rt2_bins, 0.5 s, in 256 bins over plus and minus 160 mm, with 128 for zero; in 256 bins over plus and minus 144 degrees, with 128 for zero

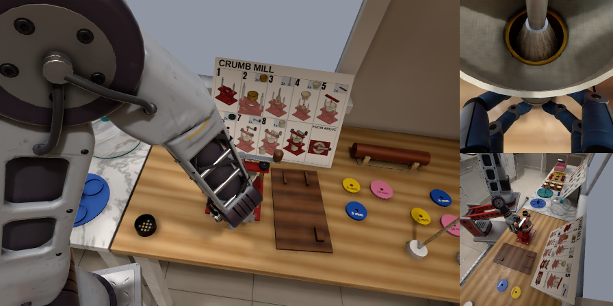R 481 -376 51, 41 -15 -90, -34 -94 1, 51, tips 19 -33 147, 18 34 147, -18 16 143, -18 -15 143. Base. Camera 126 -239 708, 63 -20 -75, -23 -97 7

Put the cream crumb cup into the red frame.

0 128 128 124 128 128 128 180 128 120 130 128 138 131 128 137 131 128 119 131 128 128 128
